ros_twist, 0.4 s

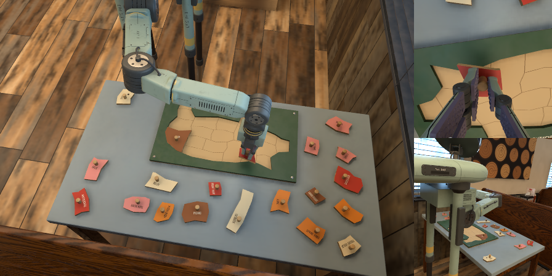R 634 445 85, -1 -1 -100, -15 -99 1, 12. Base. Camera 1187 388 1069, -51 -8 -86, -16 99 0

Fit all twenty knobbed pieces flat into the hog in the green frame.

twist: {linear: {x: -0.021, y: 0.132, z: -0.016}, angular: {x: 0.02, y: -0.01, z: -0.13}}
gripper: {position: 0.007}
cmd_vel: {linear: {x: 0.000, y: 0.000}, angular: {z: 0.000}}
